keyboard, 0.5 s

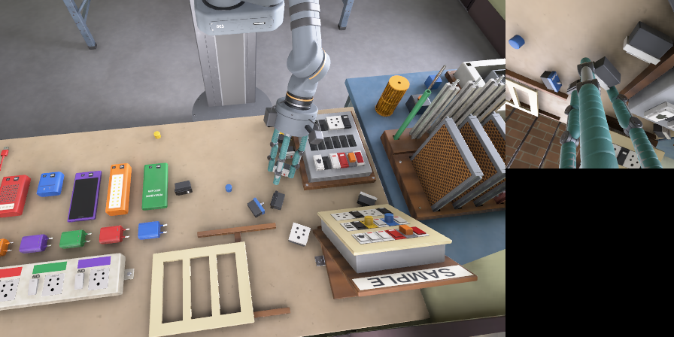R 77 734 403, -16 88 -44, 30 47 83, 52. Base. Camera 773, 0 87 49, 100 -1 0

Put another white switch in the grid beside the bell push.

> a39 r2 w15 q20 l1 x9
